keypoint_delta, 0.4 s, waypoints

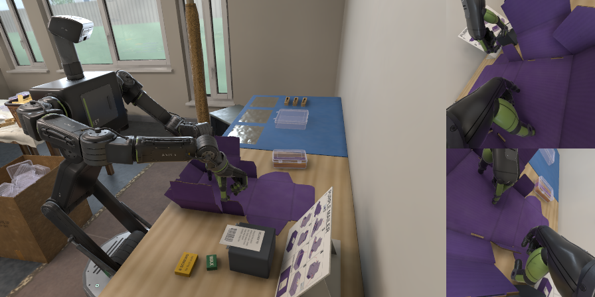R -10 572 733, 9 95 -31, 58 21 79, 17, tips 17 24 106, 17 69 108, 7 44 74, -10 40 65, -21 40 59. L -78 643 931, 0 100 0, -50 1 87, 58, tips 16 3 124, 15 -96 126, 6 -44 74, -10 -40 66, -22 -39 60. Base. Camera 658, -3 46 89, 100 8 0

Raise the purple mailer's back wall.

R503506495498499496504501503t500500500i500500500m500500499r500501500l501500500 L497518503506500488490501514t498490501i502507501m500500499r500500499l500500500 B500500500
